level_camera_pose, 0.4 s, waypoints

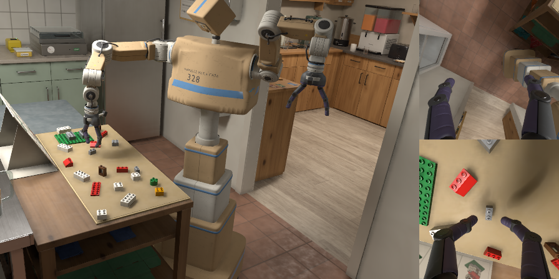R -470 765 1679, 0 100 0, 81 0 -59, 43, tips 0 -30 146, 0 30 146. L 419 448 1463, 0 100 0, -93 0 37, 126, tips 0 75 146, 0 -74 147. Base. Camera 831, 3 38 92, 100 -9 0
R383691670500600500581500441043t500500500i500500500 L605612616500600500407500537126t500500500i500500500 B500500500

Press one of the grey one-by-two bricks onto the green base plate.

R383692670500600500581500442043i500501500 L604612616500600500407500536126
